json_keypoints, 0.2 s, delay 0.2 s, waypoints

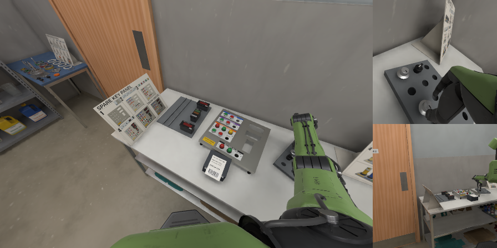R 405 -676 76, 0 0 -100, -56 -83 0, 18, tips 15 24 124, 15 70 126, 6 43 74, -10 40 66. Base. Camera 127 -9 702, 64 -7 -76, -10 -99 0
{"arm": {"points": [405.7, -675.8, 196.4, 416.1, -660.3, 76.4, 394.8, -692.0, 76.5], "thumb": [15.1, 23.6, 124.5], "index": [15.4, 70.4, 125.8], "middle": [6.2, 43.2, 74.3], "ring": [-9.9, 40.1, 66.3]}, "base": [0.0, 0.0, 0.000]}

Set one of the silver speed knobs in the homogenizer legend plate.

{"arm": {"points": [406.3, -676.5, 182.4, 415.9, -660.5, 62.4, 396.2, -693.0, 62.5], "thumb": [14.9, 23.4, 124.5], "index": [15.4, 70.0, 125.8], "middle": [6.1, 43.8, 74.4], "ring": [-9.9, 40.0, 66.6]}}
